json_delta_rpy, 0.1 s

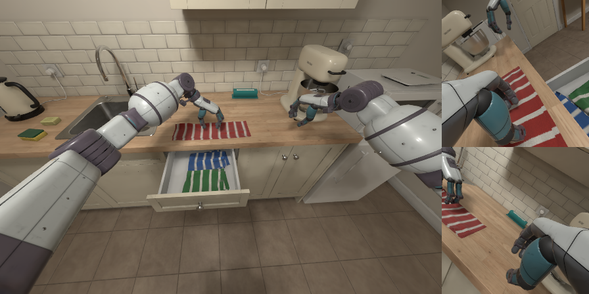R 757 -420 1045, 24 8 -97, 94 25 25, 37, tips 21 29 153, 30 87 154, 6 86 154. L 861 -8 955, 1 0 -100, -2 100 0, 51, tips 21 -22 153, 30 -94 155, 5 -94 154. Base. Head -5 45. Camera 195 -7 1448, 70 -6 -71, -9 -100 0

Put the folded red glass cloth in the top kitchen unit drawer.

{"left": {"position": {"x": 0.0, "y": -0.3, "z": -5.9}, "grip": 0.42}}
